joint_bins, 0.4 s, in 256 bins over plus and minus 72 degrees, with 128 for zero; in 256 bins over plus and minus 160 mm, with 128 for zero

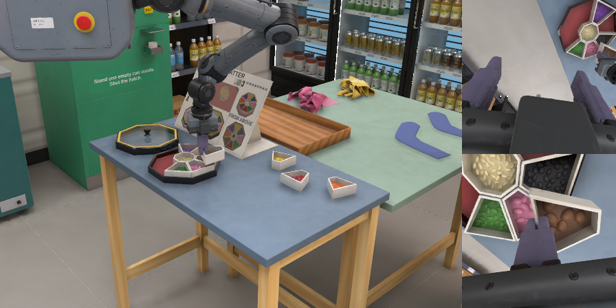R joints 30 72 -81 118 -51 -36 -68, 236 -335 946, 0 0 -100, 17 -98 0, 2. L joints 129 -2 -109 116 -55 26 -151, 314 -63 1288, 0 0 -100, 0 -100 0, 94. Torso joints 654. Base. Camera -1350 -278 1674, 90 -9 -42, -10 -100 0

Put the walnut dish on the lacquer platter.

136 96 134 118 99 120 176 1 128 128 128 128 128 128 128 255 128 128 128 128
